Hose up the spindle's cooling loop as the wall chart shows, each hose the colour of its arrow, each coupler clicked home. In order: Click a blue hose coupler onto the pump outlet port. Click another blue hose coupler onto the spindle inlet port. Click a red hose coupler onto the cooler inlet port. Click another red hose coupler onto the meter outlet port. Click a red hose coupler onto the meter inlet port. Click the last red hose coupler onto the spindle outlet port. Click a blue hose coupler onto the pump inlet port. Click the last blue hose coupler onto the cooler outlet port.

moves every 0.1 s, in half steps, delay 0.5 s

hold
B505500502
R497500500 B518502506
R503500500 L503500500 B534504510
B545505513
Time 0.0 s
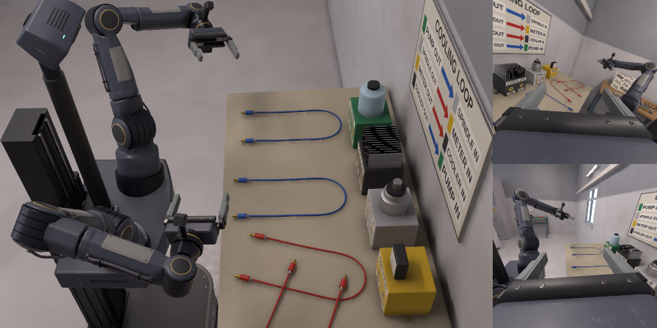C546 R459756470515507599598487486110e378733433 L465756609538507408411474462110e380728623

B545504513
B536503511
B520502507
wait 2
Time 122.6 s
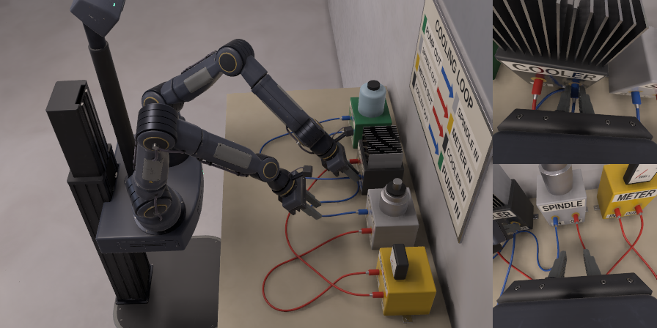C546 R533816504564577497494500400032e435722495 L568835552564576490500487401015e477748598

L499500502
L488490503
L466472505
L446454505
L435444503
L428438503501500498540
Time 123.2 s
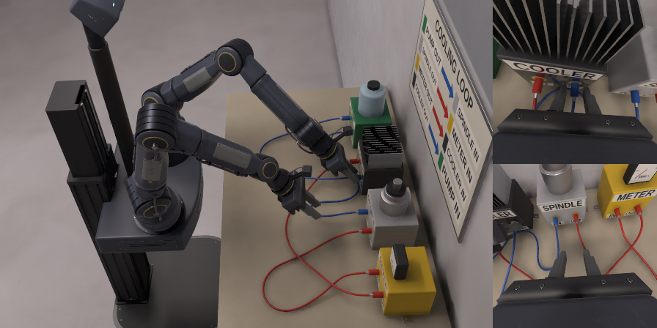C546 R533816504564577497494500400032e435722495 L567835552564576490500487401032e477748598

L420432500500500500540
L420432497500500500540
L421436498502500501540
L432444501502500501540
L447456500500500500540
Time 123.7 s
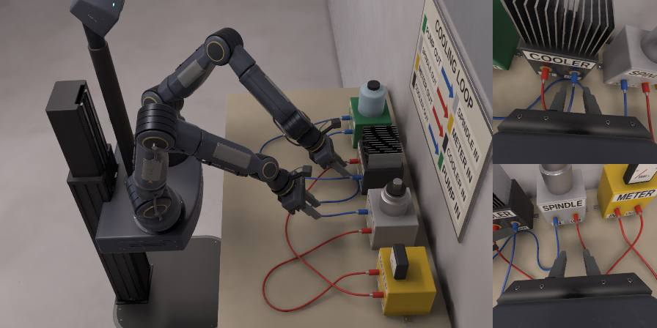C546 R533816504564577497494500400032e435722495 L556826552564576490500487401032e470740600

L467474500500500500540
L483488500500500500538
hold
hold
hold
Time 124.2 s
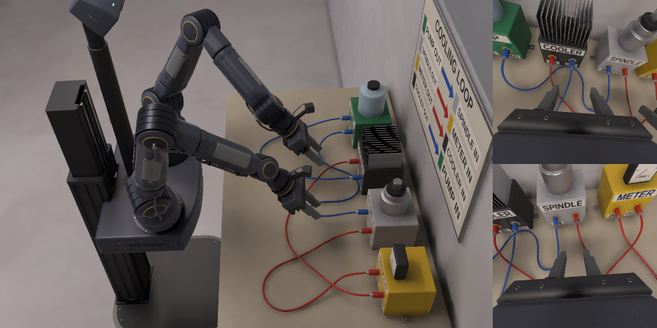C546 R533816504564577497494500400032e435722495 L537810552564576490500487401067e454727607

hold
hold
hold
hold
hold
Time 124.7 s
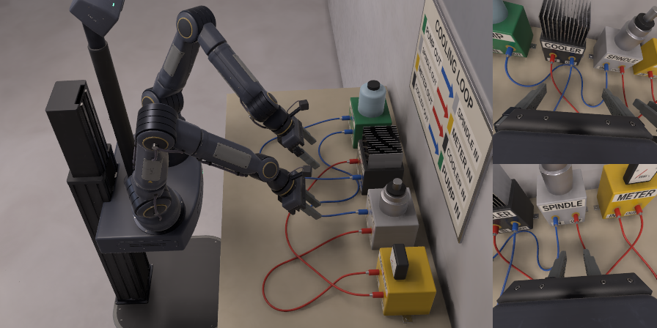C546 R533816504564577497494500400032e435722495 L535808552564576490500487401110e451725609

hold
hold
hold
hold
hold
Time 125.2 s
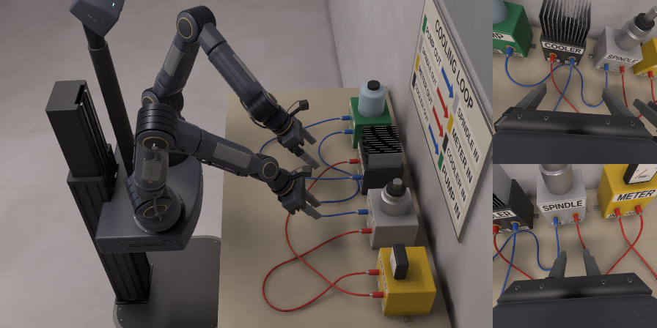C546 R533816504564577497494500400032e435722495 L535808552564576490500487401110e451725609

hold
hold
hold
hold
hold
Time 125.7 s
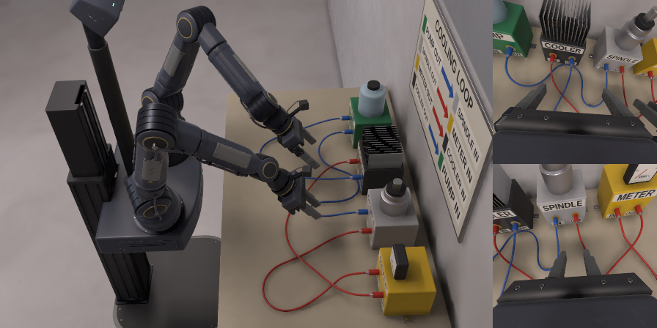C546 R533816504564577497494500400032e435722495 L535808552564576490500487401110e451725609

done
